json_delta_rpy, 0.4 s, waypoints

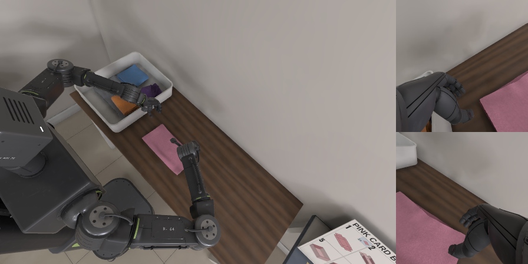R 498 -139 892, -17 21 -96, 98 0 -17, 48, tips 13 9 105, 18 69 105, 3 69 105, -11 69 102, -24 72 92. L 511 117 908, -10 -25 -96, -99 -1 11, 36, tips 13 -15 104, 18 -64 105, 3 -64 105, -10 -64 102, -23 -66 92. Base. Camera 188 -357 1828, 40 24 -89, 70 -70 13

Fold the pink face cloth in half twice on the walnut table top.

{"right": {"position": {"x": -11.9, "y": 41.5, "z": -6.1}, "rotation": {"roll": -4.1, "pitch": -3.0, "yaw": 1.0}, "grip": 0.67, "thumb": {"thumb_x": 0.0, "thumb_y": -3.1, "thumb_z": 0.0}, "index": {"index_x": 0.0, "index_y": 4.5, "index_z": 0.0}, "middle": {"middle_x": 0.0, "middle_y": 3.0, "middle_z": 0.0}, "ring": {"ring_x": 0.0, "ring_y": 4.5, "ring_z": 0.0}, "little": {"little_x": 0.0, "little_y": 3.4, "little_z": 0.0}}, "left": {"position": {"x": -13.8, "y": 27.9, "z": 24.2}, "rotation": {"roll": 3.2, "pitch": -4.5, "yaw": -5.6}, "grip": 0.48, "thumb": {"thumb_x": 0.0, "thumb_y": 2.2, "thumb_z": 0.0}, "index": {"index_x": 0.0, "index_y": -1.2, "index_z": 0.0}, "middle": {"middle_x": 0.0, "middle_y": -1.0, "middle_z": 0.0}, "ring": {"ring_x": 0.0, "ring_y": -2.2, "ring_z": 0.0}, "little": {"little_x": 0.0, "little_y": -2.2, "little_z": 0.0}}}
